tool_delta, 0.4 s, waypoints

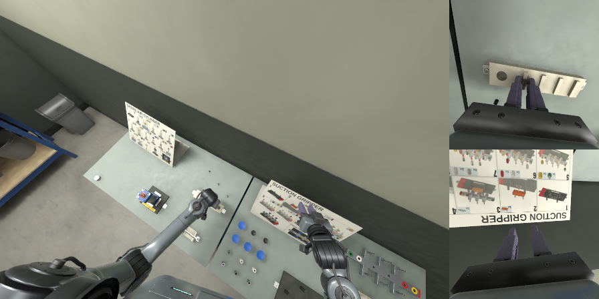R 342 678 57, 18 71 68, -97 1 26, 30. L -75 954 107, 0 100 0, -86 0 50, 15. Base. Head 15 64. Camera 992, 0 90 44, 100 0 0

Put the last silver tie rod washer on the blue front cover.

L503503491500500495493 B500500500 E500500
